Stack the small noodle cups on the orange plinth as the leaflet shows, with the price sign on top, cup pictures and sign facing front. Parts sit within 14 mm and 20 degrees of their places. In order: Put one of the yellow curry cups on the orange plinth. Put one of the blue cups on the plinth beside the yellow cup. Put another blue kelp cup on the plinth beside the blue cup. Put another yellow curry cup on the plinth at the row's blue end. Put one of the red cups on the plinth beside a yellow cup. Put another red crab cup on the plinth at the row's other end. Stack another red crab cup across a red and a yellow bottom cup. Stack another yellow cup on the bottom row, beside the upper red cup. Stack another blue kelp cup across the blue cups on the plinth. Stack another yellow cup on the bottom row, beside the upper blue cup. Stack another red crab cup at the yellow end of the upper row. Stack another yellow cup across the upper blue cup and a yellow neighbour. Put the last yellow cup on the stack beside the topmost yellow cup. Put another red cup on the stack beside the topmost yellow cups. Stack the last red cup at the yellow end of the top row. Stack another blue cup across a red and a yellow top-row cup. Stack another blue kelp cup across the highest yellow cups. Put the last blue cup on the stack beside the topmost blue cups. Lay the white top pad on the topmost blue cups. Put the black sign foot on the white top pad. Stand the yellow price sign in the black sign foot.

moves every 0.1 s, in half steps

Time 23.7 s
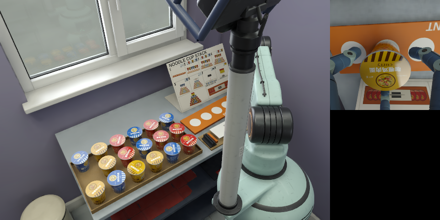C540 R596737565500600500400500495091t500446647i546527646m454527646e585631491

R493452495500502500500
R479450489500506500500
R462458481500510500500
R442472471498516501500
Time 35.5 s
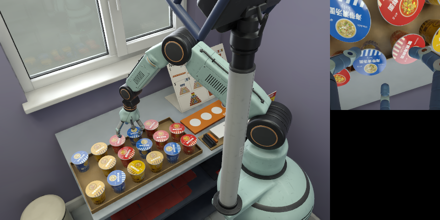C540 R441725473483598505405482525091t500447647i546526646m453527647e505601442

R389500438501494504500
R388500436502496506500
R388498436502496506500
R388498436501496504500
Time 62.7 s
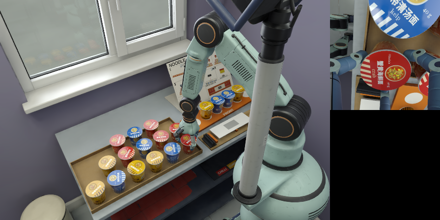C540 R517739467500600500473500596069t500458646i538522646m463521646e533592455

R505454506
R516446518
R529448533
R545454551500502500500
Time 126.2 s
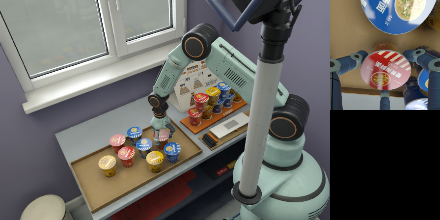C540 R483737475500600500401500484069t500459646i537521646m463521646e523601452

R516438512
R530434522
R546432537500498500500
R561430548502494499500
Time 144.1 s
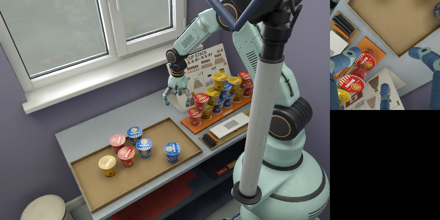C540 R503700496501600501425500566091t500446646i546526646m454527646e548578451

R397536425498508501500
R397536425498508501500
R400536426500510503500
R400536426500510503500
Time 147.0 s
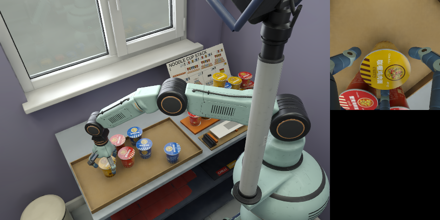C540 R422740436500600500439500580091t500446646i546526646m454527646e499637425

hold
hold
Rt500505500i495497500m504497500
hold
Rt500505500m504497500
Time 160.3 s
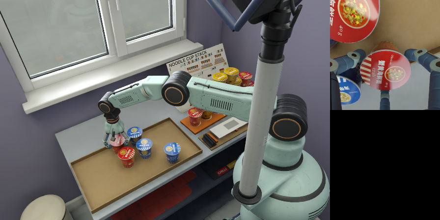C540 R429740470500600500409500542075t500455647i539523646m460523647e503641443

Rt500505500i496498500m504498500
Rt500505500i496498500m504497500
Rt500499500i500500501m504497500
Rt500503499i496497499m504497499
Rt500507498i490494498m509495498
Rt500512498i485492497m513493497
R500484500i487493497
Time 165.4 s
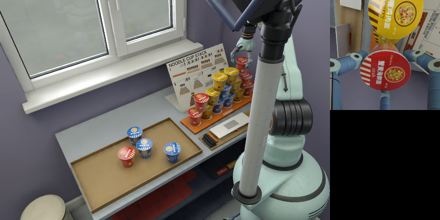C540 R596690565500600500473500596068t500458646i537521646m463522646e592594484

R500512500
R500530500
R498538501
R500532503
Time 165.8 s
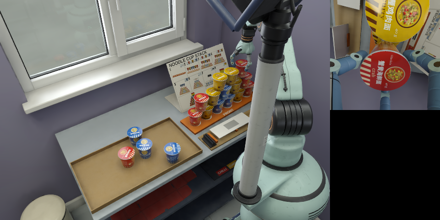C540 R596695565500600500473500596068t500458646i537521646m463522646e592597486

R500522500
R502514499
R502508499
R500504500
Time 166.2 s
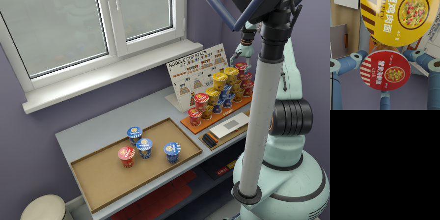C540 R596699565500600500473500596068t500459646i537521646m463522646e592598487

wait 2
Rt500507499i490494498m509494498
Rt500502500i497498500m503498500
Rt500499500i501501500m499501500
Rt500497500i503502500m497502500
Rt500495500i504502500m496503500
Rt500488500i510505500m490505500
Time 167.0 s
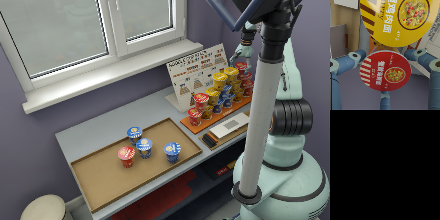C540 R596699565500600500473500596076t500454647i540523647m460524646e592598487

Rt500491500i507504500m493504500
hold
hold
hold
R500496500
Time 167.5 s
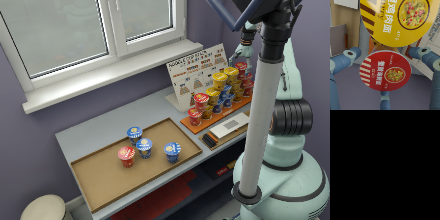C540 R596699565500600500473500596091t500446647i546527647m454527646e592598487

R499476498
R495456497
R482452486500502500500
R468458475500504500500
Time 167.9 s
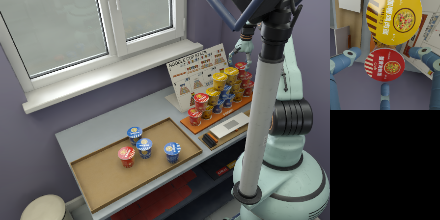C540 R594690563500600500474500597091t500446647i546527647m454527646e591594484

R450470464500504500500
R436480455500506500500
R422490441498510501500
R409496433498512501500
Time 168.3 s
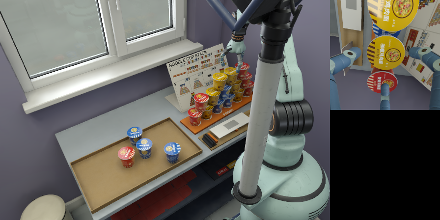C540 R578687551500600501480499598091t500446647i546527647m454527646e584584476

R401498427500512500500
R400498426498514501500
R399500424498516501500
R399504424498516501500
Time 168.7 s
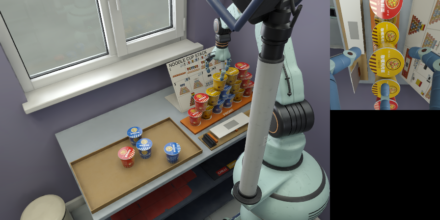C540 R556687535500600501491499600091t500446647i546527647m454527646e575576465

R400508426498516501500
R400512426498518501500
R401520427498518501500
R401526427500518503500
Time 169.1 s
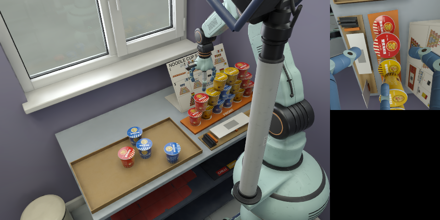C540 R534690518501600501505499600091t500446647i546527647m454527646e566573458

R404532427500518503500
R404536427498518501500
R403540429498518501500
R403540429500518503500
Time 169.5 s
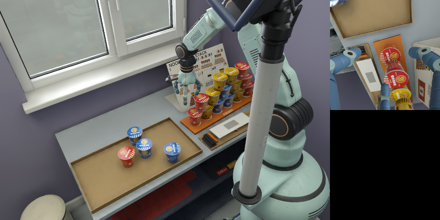C540 R513698502501600501519499598091t500446647i546527647m454527646e555575454

R404540427500518503500
R405540429498518501500
R404540430498518501500
R402540431500518503500
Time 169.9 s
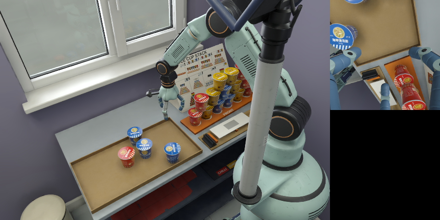C540 R492707486501600501533499594091t500446647i546527647m454527646e541581450

R404540430500516503500
R405540429498516501500
R403540429498516501500
R403540429500514503500
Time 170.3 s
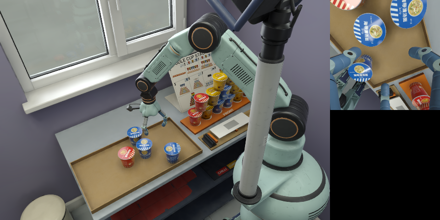C540 R470716470501600500544499590091t500446647i546527647m454527646e527590444

R403540429500514503500
R407538430500512503500
R411536435500510503500
R420532442498508501500
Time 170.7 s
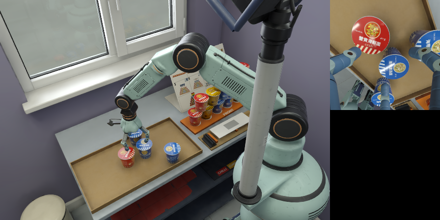C540 R450724455501600501552499585091t500446647i546527647m454527646e514603437

R438526456
R458518470500504503500
R480508486
R495502497
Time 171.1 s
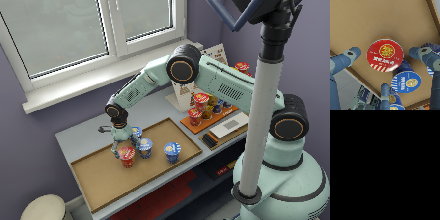C540 R443727449501600500554499584091t500446647i546527647m454527646e509611433

hold
R500500500
hold
hold
R500520500
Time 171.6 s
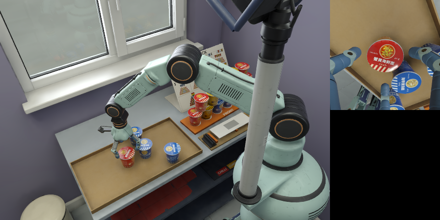C540 R442728449500600500554500584091t500446647i546527647m454527646e509610433

R499542498
R497546500
R500540500
R500532500
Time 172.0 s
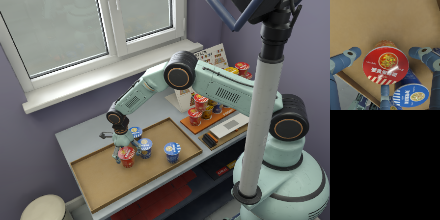C540 R442738449500600500554500584091t500446647i546527647m454527646e506617433

R500524500
R500512500
hold
hold
hold
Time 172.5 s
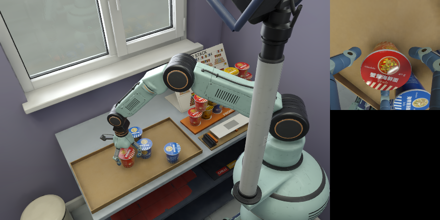C540 R442740449500600500554500584091t500446647i546527647m454527646e505619434

Rt500505500i496497500m504497500
hold
Rt500505500i496497500m504497500
Rt500505500i495498500m505497500
Rt500505500i495498500
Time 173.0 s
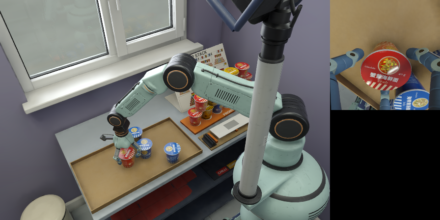C540 R442740449500600500554500584080t500452647i542524647m458524646e505619434

Rt500505500i495498500m504498500
Rt500505500i496497500m504498500
Rt500505500i496497500m504498500
Rt500501500i501500500m500501500
Rt500503499i495497499m505497499
Rt500507498i489494498m510494498
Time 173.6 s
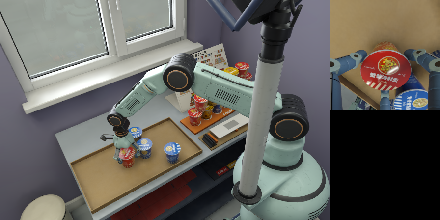C540 R442740449500600500554500584071t500457647i538522647m462522646e505619434

Rt500511498i485492497m514492497
R500484500
R500458500i487493497
R500434500
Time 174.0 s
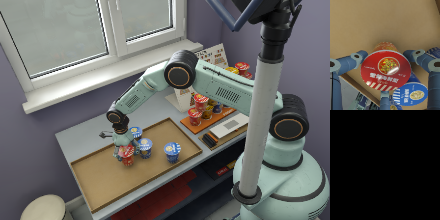C540 R442734449500600500554500584069t500459646i537522646m462521646e506616433

R500418500t500509498
R507420505
R516432512
R531446523499504498500
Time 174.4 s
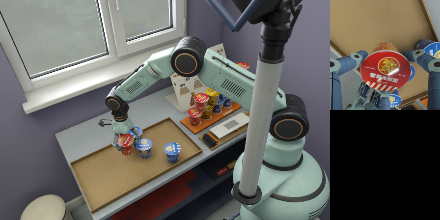C540 R445718451500600500555500584069t500459646i537522646m462521646e512604433

R549454537499506498500
R566460551500508500500
R580464560500510500500
R589468568500514500500
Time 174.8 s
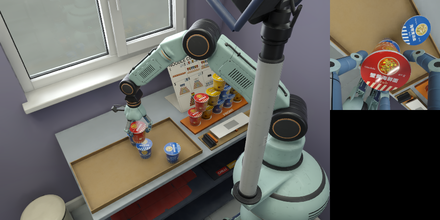C540 R460709462499600500560501580069t500459646i537522646m462521646e522592438

R596470573500516497500
R597470574500518497500
R597470574500520497500
R597470574502518499500
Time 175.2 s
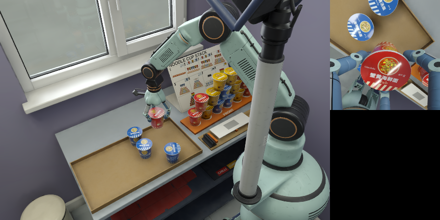C540 R479703477500600500570500572069t500459646i537522646m462521646e535582444

R599468576502520499500
R597468574499520498500
R596470573499520498500
R597470574502520499500
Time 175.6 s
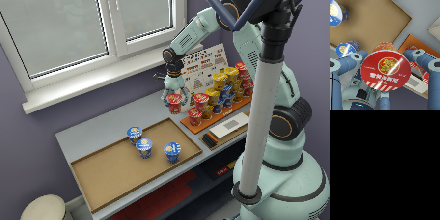C540 R503696495499600500581501559069t500459646i537522646m462521646e549576449

R597470574502520499500
R597470574500520497500
R597470574500518497500
R593472573502516499500
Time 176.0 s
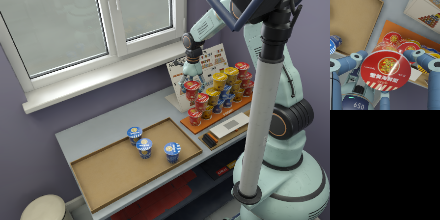C540 R525689512499600500589501546069t500459646i537522646m462521646e560573453

R590474570502514499500
R580482563500512497500
R567494553500508497500
R551510540502504499500
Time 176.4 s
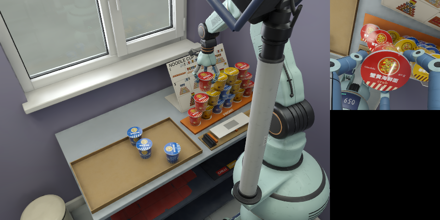C540 R541686524499600500592501539069t500459646i537522646m462521646e568573458

R534524526502504499500
R518524514
hold
hold
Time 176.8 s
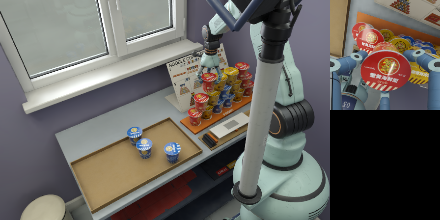C540 R545690527500600500592500538069t500459646i537522646m462521646e569575462

hold
R500500500
R500504500
R500520500
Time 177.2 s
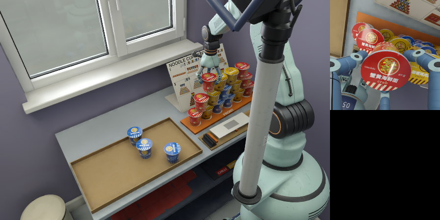C540 R545691527500600500592500538069t500459646i537522646m462521646e569575462

R500536500i488492497m514494497
R500536500
R500528500
R500518500
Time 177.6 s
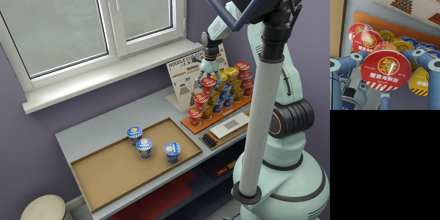C540 R545698527500600500592500538069t500459646i537521646m463522646e568578465

R500512500
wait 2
R500502500t500507499i490495498m509495499
Rt500502500i496498500m503498500
Rt500499500i501500500m499501500
Rt500497500i503501500m497502500
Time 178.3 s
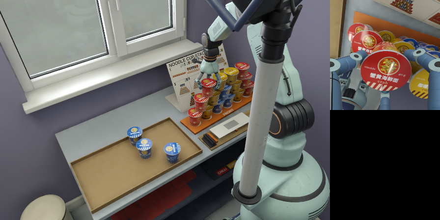C540 R545699527500600500592500538072t500457646i539522647m462523646e567579466

Rt500495500i504502500m496503500
Rt500488500i509506500m491505500
Rt500490500i507504500m493504500
Rt500494500m495502500
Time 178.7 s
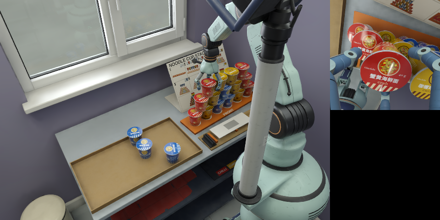C540 R545699527500600500592500538090t500447646i546526647m455527646e567579466

Ri501501500
hold
R500496500
R499476498
R496454495
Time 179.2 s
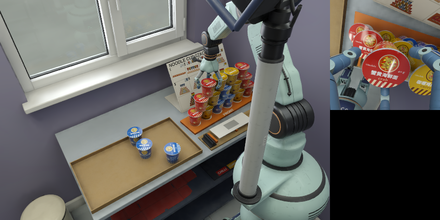C540 R545695527500600500592500538091t500447646i546527647m454527646e568578465

R488448481500502500500
R478456466
R466472452500506500500
R459486438498508501500
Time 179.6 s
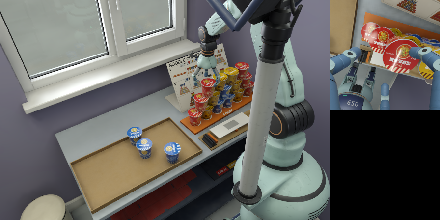C540 R539687518500600501594500535091t500447646i546527647m454527646e568572456

R451502426498510501500
R447516421500512500500
R443530417499514498500
R443542414497516500500
